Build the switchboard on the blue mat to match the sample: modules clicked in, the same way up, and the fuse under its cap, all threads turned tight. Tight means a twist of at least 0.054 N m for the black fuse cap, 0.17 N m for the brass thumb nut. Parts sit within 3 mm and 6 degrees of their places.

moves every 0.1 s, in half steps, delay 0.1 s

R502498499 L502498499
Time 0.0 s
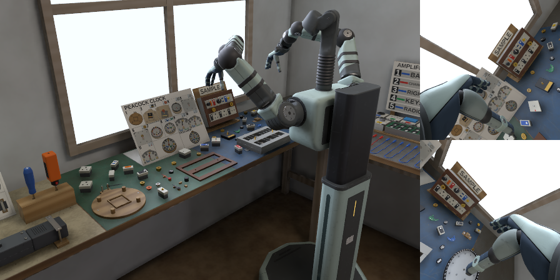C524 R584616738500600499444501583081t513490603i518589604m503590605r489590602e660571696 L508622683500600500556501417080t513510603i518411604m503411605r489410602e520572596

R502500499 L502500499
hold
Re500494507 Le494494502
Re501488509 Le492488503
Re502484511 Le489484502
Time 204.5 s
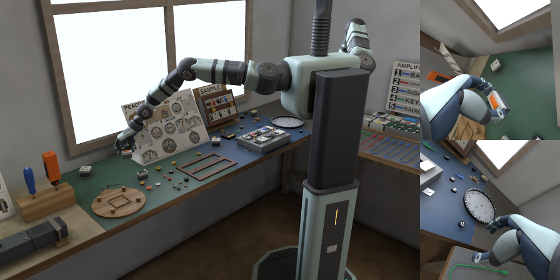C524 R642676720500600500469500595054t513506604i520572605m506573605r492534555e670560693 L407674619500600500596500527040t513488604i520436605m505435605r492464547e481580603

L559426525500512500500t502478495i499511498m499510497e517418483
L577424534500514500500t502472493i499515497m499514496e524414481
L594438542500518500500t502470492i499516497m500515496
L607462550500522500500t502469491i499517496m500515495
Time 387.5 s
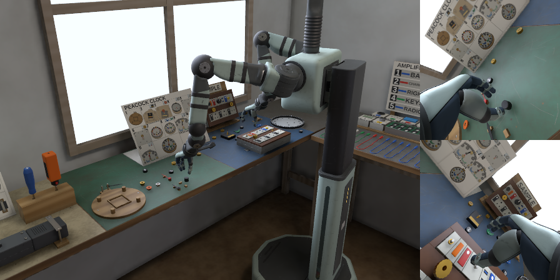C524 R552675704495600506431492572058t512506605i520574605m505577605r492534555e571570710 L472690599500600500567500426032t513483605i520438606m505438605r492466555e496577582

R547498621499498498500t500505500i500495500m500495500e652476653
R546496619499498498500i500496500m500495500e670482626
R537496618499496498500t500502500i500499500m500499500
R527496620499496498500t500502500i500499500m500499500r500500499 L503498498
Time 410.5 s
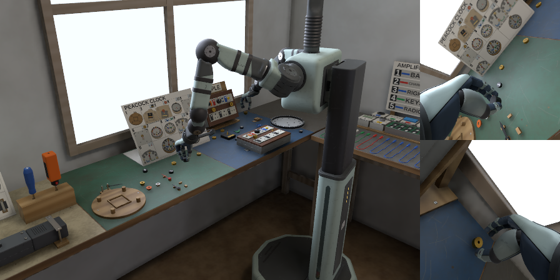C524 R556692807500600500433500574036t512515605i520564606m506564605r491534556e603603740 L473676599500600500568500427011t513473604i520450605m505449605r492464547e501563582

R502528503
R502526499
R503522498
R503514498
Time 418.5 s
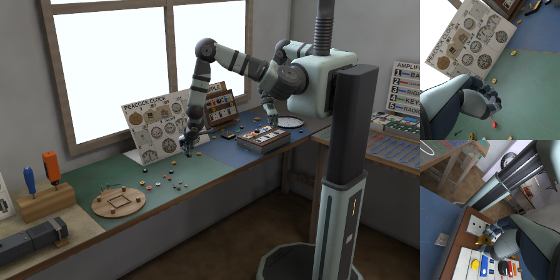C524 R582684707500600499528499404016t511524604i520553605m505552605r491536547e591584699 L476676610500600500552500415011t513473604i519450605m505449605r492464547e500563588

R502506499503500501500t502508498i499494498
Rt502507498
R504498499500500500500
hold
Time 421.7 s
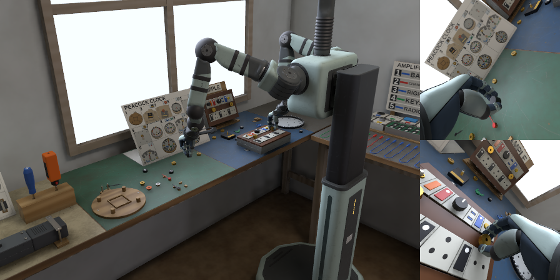C524 R583687708499600499464500593015t511524604i520553606m506552605r491536547e593575700 L476676610500600500552500415011t513473604i520450605m505449605r492464547e500563588

R499502498499586498500
R499502498500604500500t505514496
R499500498502616499500i498491497m499496499
R500500500499620498500t505513497
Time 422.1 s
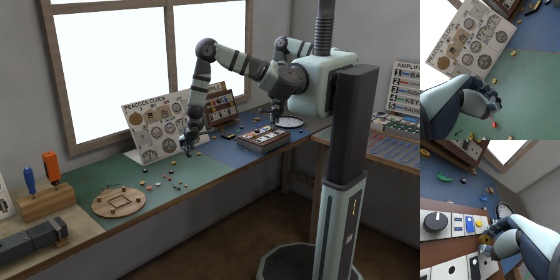C524 R583687707499600500534500594015t511524604i520552606m505552605r491536547e588580695 L476676610500600500552500415011t513473604i520450605m505449605r492464547e500563588

R500502500499620498500
R500502500499620498500e499528506
R500502500498618501500t506513496i499492497e501524504
R500502500498618501500t506512497m501498499
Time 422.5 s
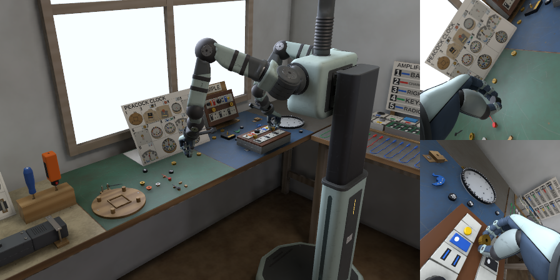C524 R583687707500600501594500535016t511524604i519552605m505551605r491536547e589585697 L476676610500600500552500415011t513473604i520450605m505449605r492464547e500563588

R500500500498612501500t506511497i499493498
R499500503497600499500t505512497i499492498m500497499e518522526
R499500503497570499500t505514496i499491497m500496498
R501500502500532500500i499490497
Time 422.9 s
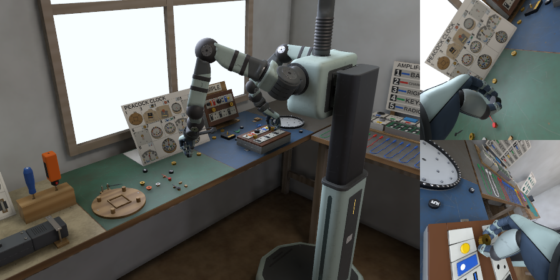C524 R582687707501600500595500467016t511524604i520553606m505552605r491536547e593589702 L476676610500600500552500415011t513473604i520450605m505449605r492464547e500563588

hold
Rt505513496
Ri498491497
R502500503498500501500t502506499i499496499m500498500
Rt500499500i500499500m499500500
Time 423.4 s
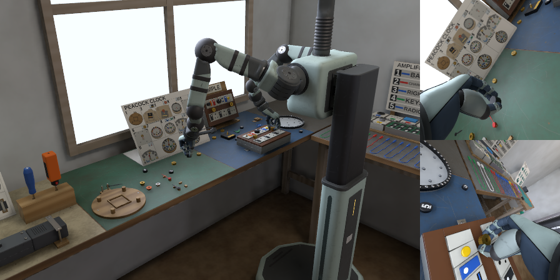C524 R582687707501600501593500464016t511524604i520553606m505552605r491536547e594589703 L476676610500600500552500415011t513473604i520450605m505449605r492464547e500563588

Ri500501500m500501500
hold
Rt501500500i500501500m501501500
Rt501499500i500502500m500502500
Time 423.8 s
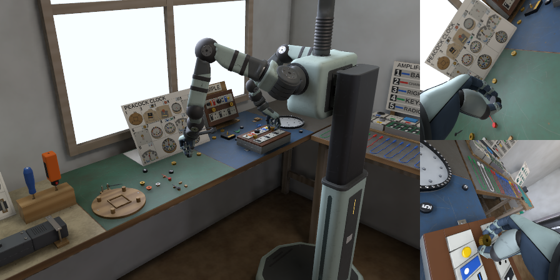C524 R582687707500600500593500464020t511522604i521555606m506554605r491536547e594589703 L476676610500600500552500415011t513473604i520450605m505449605r492464547e500563588

Rt501495500i500506500m500506500r500500501
Rt501493500i500508500m500509500r500499504
Rt501495500i500506500m500507500r500498505
Rt501498500i499502500m500503500r500498506
Lt500487496i500505499
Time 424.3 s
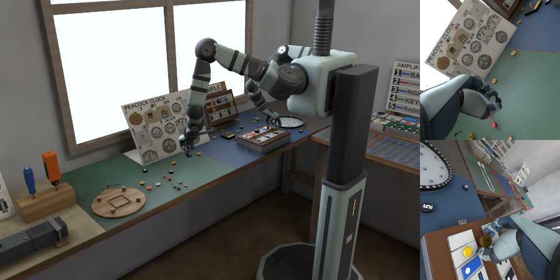C524 R582688707500600500593500464033t512516604i521562606m505562605r491534551e594589703 L476676610500600500552500415011t513473604i520450605m505449605r492464547e500563588

Rt500501500m500499500r500500503
R502500499500480500500
R503500501500450500500
R503498498501420502500
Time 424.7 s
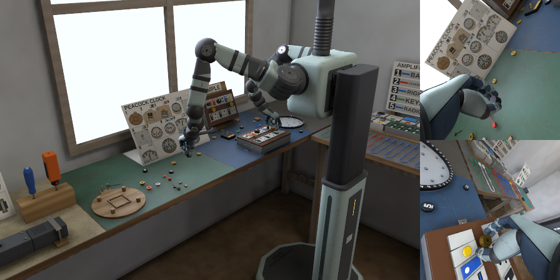C524 R582688707500600500597500474032t513517604i520562606m505562605r491534555e591588700 L476676610500600500552500415011t513473604i521450606m505448605r492464547e500563588

R503498498501398502500
R503498498500386500500t500499500 Lt501487496i498506498m499507498
R503500501500382500500
R503500501501384502500 Lt501486495i498507497m500508497
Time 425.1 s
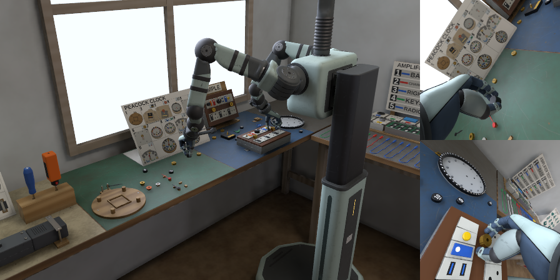C524 R582688707500600500582500557032t513517604i520562606m505562605r491534555e586580691 L476676610500600500552500415010t513472604i520450606m505448605r492464547e500563588

R504498502501384502500e496480488
R503498501501384502500e512490514
R500498500501384502500e516494520 Lt501487496i499506498m500507497
R500498500501394502500
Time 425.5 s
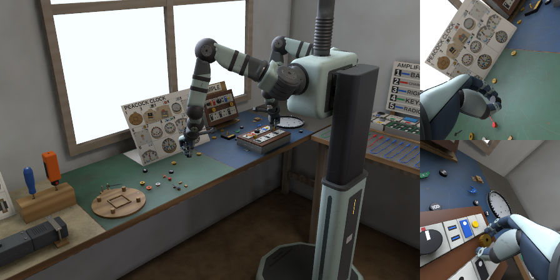C524 R582688707500600500521500598032t513517604i520562606m505562605r491534555e587577692 L476676610500600500552500415010t513473604i520450605m505448605r492464547e500563588

R502498499501410502500
R502498499501420502500
R502498499501428502500
R503498501501436502500
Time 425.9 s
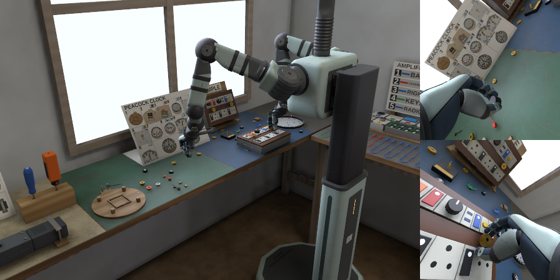C524 R582687707500600500457500590032t513517604i520562606m505562605r491534555e593573698 L476676610500600500552500415011t513473604i520450605m506448605r492464547e500563588

R501500502498442501500
R501498502498444501500
R501498502500440500500
R498498501501436502500
